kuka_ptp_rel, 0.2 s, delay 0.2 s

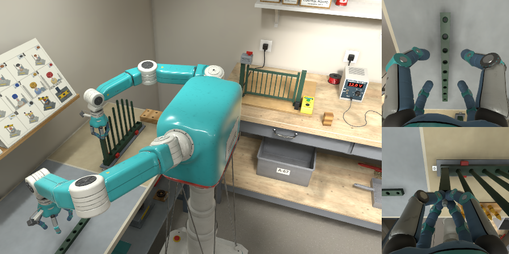R joints 95 11 -81 59 -84 84 21, 493 44 187, 1 0 -100, -71 -70 -1, 2, tips 0 -8 122, 7 0 123, 0 7 123, -8 0 123. L joints 68 95 -84 102 -81 69 66, 395 506 149, -1 0 -100, 69 72 -1, 68, tips 0 41 123, 41 0 123, 0 -41 123, -41 0 123. Torso joints 517. Base. Camera -338 1038 1132, 29 -75 -59, -94 -35 -1

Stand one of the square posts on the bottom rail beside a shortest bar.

R: PTP_REL {A1 0.81, A2 0.45, A3 0.47, A4 0.47, A5 0.50, A6 0.74, A7 0.24}
R: GRIP(9.7)
R: SET_thumb({thumb_x 0.0, thumb_y -2.8, thumb_z -0.6})
R: SET_index({index_x 3.5, index_y 0.0, index_z -0.3})
R: SET_middle({middle_x 0.0, middle_y 3.2, middle_z -0.4})
R: SET_ring({ring_x -3.4, ring_y 0.0, ring_z -0.3})
L: PTP_REL {A1 0.00, A2 0.09, A3 0.00, A4 0.12, A5 -0.02, A6 -0.02, A7 0.04}
L: GRIP(68.2)
